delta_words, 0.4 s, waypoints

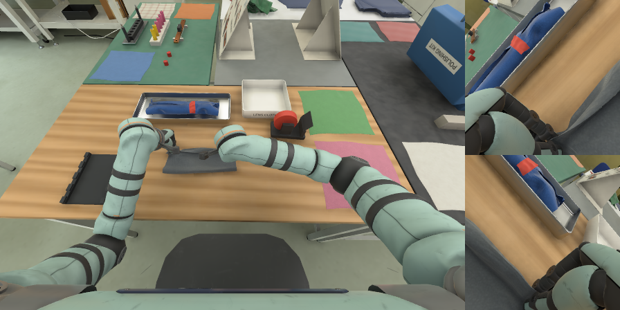R -11 511 326, 0 100 0, 0 0 100, 0, tips 13 33 106, 18 43 106, 3 42 107. L -209 513 330, 0 100 -8, -1 -8 -100, 0, tips 14 -31 105, 19 -41 105, 4 -41 106. Base. Head 0 52. Camera 1349, 0 86 51, 100 0 0

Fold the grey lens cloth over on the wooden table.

R up 20 near 2 tipaway 0 open 1t502526490i498485493m501490494 L up 20 near 2t501477490i497515493m500507496 B500500500
